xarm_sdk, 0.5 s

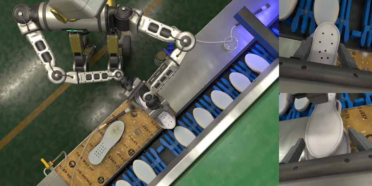R 400 340 28, 56 76 -33, 80 -60 0, 106. L 501 439 63, 55 52 -66, 70 -72 1, 62. Camera 488 306 1274, -10 -1 -100, -3 100 0
right.set_servo_cartesian([400.3, 340.3, 27.5, -179.2, -70.8, 52.7])
right.set_gripper_position(817)
left.set_servo_cartesian([500.7, 438.9, 63.4, 179.0, -48.8, 44.8])
left.set_gripper_position(479)

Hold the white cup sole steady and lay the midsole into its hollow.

right.set_servo_cartesian([400.2, 340.3, 27.6, -179.2, -70.9, 52.7])
right.set_gripper_position(788)
left.set_servo_cartesian([487.3, 426.0, 44.9, 179.4, -51.5, 45.1])
left.set_gripper_position(402)
